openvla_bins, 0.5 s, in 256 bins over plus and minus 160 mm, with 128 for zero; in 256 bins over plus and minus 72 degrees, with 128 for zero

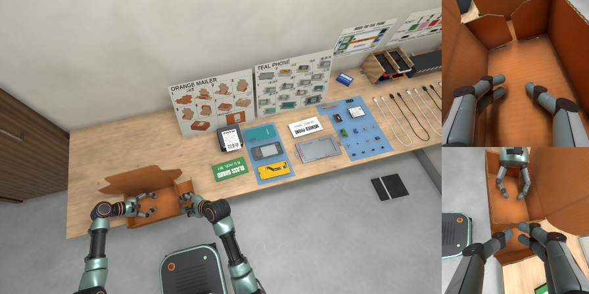R -158 244 939, -63 9 77, -13 -99 1, 7, tips 0 -13 146, 12 11 147, -12 11 146. L -328 273 1057, 69 3 72, 10 99 -13, 32, tips 0 25 145, 12 -24 147, -12 -25 147. Base. Camera 1094, -3 -39 -92

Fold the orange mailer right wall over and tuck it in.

175 164 143 134 137 155 80 128 115 128 128 141 128 128 141 128 128 128 128 128 128 128 84 128 128 128 128 128 128 128 128 128 128 128 128
